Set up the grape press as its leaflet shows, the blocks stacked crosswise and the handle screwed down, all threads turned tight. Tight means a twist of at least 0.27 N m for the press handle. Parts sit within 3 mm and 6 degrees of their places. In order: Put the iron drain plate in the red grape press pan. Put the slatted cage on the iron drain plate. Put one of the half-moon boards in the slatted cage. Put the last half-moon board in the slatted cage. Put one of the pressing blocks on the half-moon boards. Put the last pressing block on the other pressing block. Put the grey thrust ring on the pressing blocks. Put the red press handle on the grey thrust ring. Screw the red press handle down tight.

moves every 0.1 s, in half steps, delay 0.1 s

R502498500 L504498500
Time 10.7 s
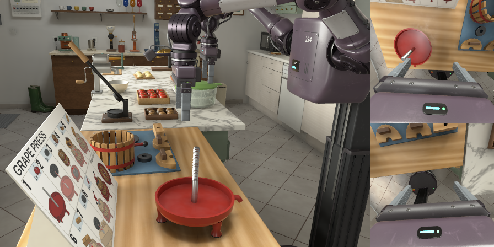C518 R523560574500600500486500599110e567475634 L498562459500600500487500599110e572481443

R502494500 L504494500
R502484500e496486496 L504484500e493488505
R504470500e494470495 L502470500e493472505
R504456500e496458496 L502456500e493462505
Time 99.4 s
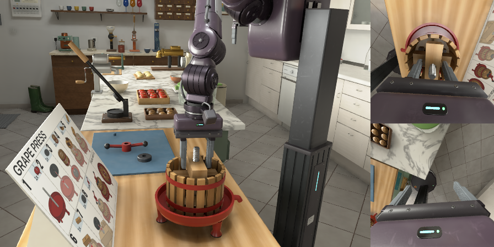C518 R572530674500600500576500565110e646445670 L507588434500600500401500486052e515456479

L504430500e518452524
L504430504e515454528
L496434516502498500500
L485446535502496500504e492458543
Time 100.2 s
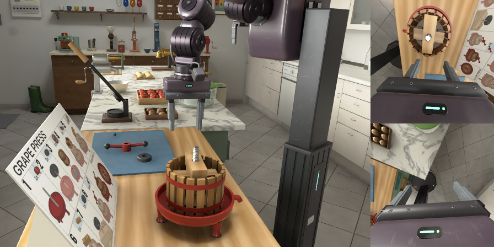C518 R572530675500600500576500565110e646445670 L497570454500600500403500477061e513437496

L452540606502480500500
L452542606502480500504
L452542608500480500500
L452542608500478500500
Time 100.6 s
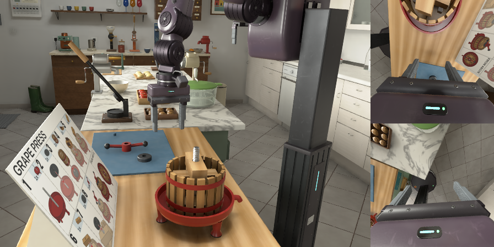C518 R572530674500600500576500565110e646445670 L486580478500600500407501462069e508440497

L450542608500478502500
L450542608500480502500
L452544606500482500500
L452548602500482500500e458572480
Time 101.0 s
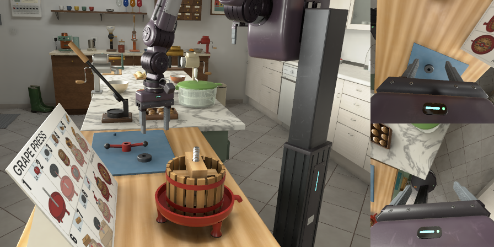C518 R572530675500600500576500565110e646445670 L474590502500600500414500448069e501449495

L457556594502484500500
L462562581502486502500
L477560554500492502500
L489548529500496500500
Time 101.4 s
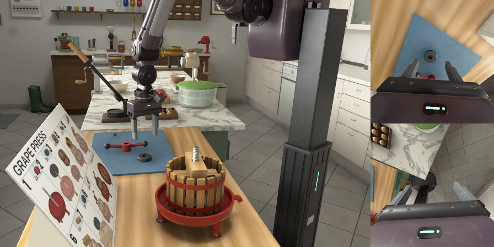C518 R572530674500600500576500565110e646445670 L465603519500600501420501440069e492468492

L499532512
L502518502
L502506500500500502500
hold
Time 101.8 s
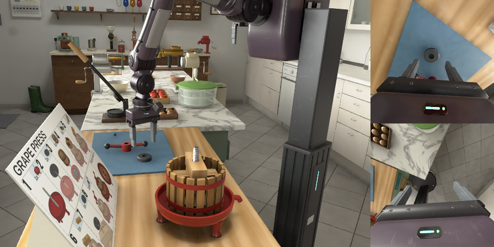C518 R572530674500600500576500565110e646445670 L464608520500600501421501439069e490474491

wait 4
L502498498
hold
hold
hold
L506522501
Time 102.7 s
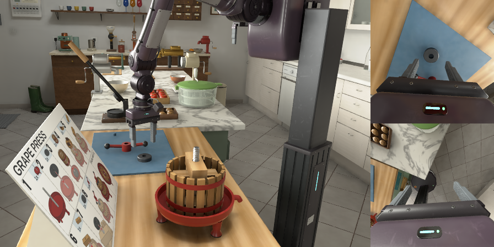C518 R572530674500600500576500565110e646445670 L464608520500600501421500439069e490474491

L508546501
L506554501
L504548500
L504538500
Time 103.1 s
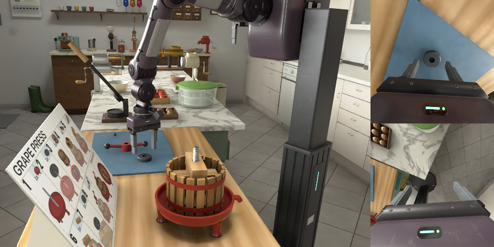C518 R572530674500600500576500565110e646445670 L465618521500600501421501439069e489484491

L504526500
L504512500
hold
L502496498498500500500
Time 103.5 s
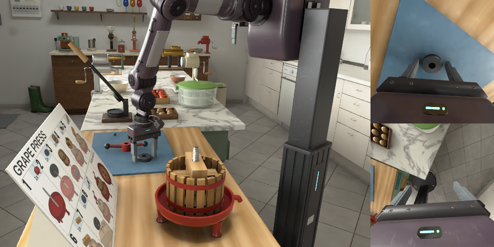C518 R572530674500600500576500565110e646445670 L465623521500600501421500439069e488488491

L502498498498500500469
hold
hold
hold
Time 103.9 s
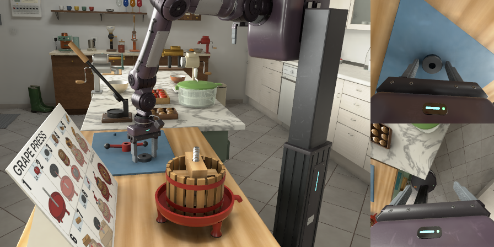C518 R572530674500600500576500565110e646445670 L465623521500600500421500439069e488488491

hold
hold
hold
hold
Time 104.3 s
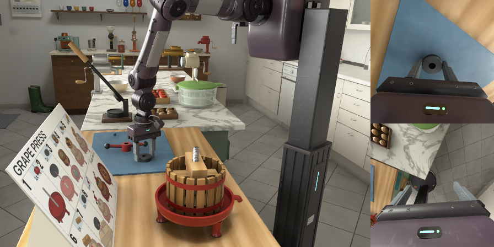C518 R572530674500600500576500565110e646445670 L465623521500600500421500439051e488488491

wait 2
L502468500
L502436496500498500500
L510412481500488500500
L524404458500476500500
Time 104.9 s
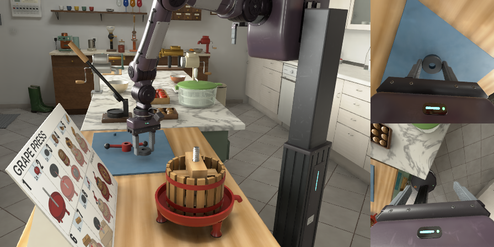C518 R572530674500600500576500565110e646445670 L466612519500600499423500436051e490476491

L535410433502460500500
L543424412502448500500
L546436400500440500500
L548444396500434500500e553438493
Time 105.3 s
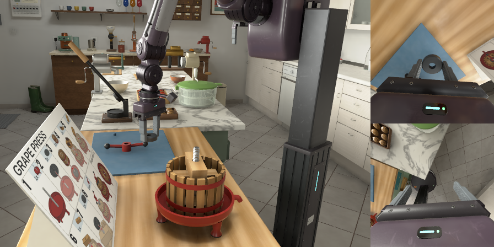C518 R572530674500600500576500565110e646445670 L474595501500600500452500412051e499454493

L548446394500430500500
L550448396500430500500
L550448396498428500500
L550446394498430500500
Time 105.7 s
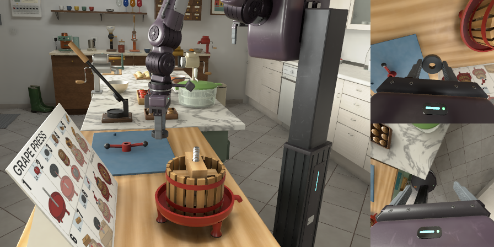C518 R572530674500600500576500565110e646445670 L484583478500600500504500400051e511443491

L550446394500434500500
L550448396500438500500
L548452400500446500500
L543458408500456500500e520492498
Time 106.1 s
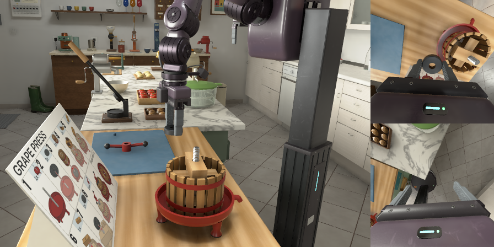C518 R572530674500600500576500565110e646445670 L495572455500600500550500413051e522438489

L535472427498472500500e494500503
L525482446498486500500e484504504
L515494469498494500500e488506499
L509500485e496506496
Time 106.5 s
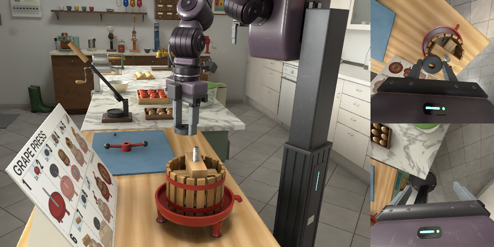C518 R572530674500600500576500565110e646445670 L500569443500600500562500421051e520439489

Le498504498
L504498498
hold
hold
